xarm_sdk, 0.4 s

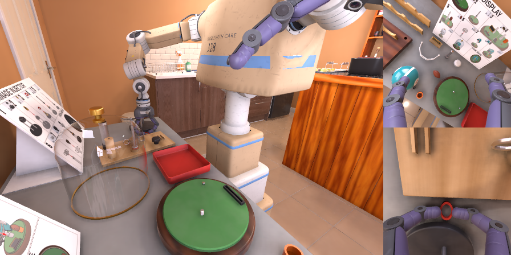R 325 -255 777, 0 0 -100, 100 8 0, 16, tips 0 -18 128, 0 15 129. L 345 436 1114, 55 3 -83, 54 -78 33, 126, tips 0 75 146, 0 -74 147. Base. Camera 520 516 1139, -46 -80 -39, -87 50 1
right.set_servo_cartesian([324.7, -255.0, 776.7, 180.0, 0.0, 94.7])
right.set_gripper_position(108)
right.move_thumb(0.0, -17.5, 128.4)
right.move_index(0.0, 15.1, 128.9)
left.set_servo_cartesian([344.8, 436.4, 1113.7, 158.5, -26.6, 44.6])
left.set_gripper_position(850)
left.move_thumb(0.0, 74.6, 146.0)
left.move_index(0.0, -74.1, 146.5)
base.move(0.0, 0.0, 0.0)

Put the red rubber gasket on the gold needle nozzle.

right.set_servo_cartesian([323.8, -255.2, 785.6, 180.0, 0.0, 94.7])
right.set_gripper_position(87)
right.move_thumb(0.0, -16.3, 128.5)
right.move_index(0.0, 12.9, 128.2)
left.set_servo_cartesian([344.9, 436.6, 1113.6, 158.5, -26.6, 44.6])
base.move(0.1, 0.2, 0.0)
